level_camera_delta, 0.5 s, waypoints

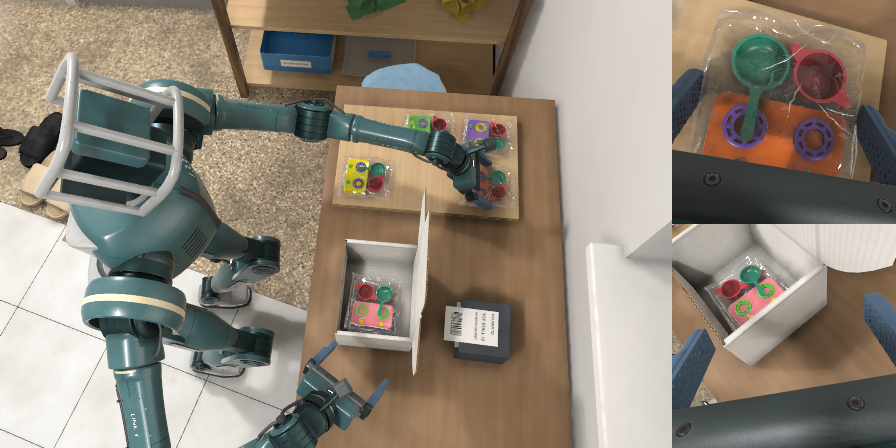R 1 1115 190, 50 58 65, 80 -1 -60, 110. L 330 1282 660, 65 76 -7, -9 -1 -100, 110. Base. Camera 1319, -3 92 40, 100 3 0

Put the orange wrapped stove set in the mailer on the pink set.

R500500500 L500500500500500500480 B499500500
